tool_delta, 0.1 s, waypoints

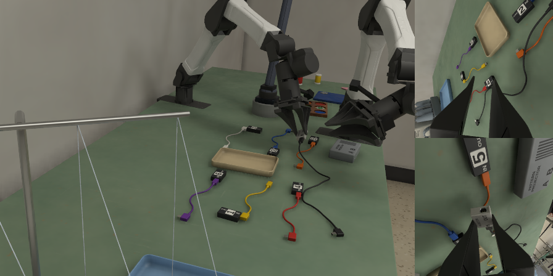R 292 436 1181, 19 87 -44, 84 -38 -38, 24. L 324 359 1015, -84 53 -11, 50 84 20, 28. Camera 487, 2 37 93, 100 -6 0

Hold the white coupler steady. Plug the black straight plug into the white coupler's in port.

R505491489509495489490 L500500500500500500500
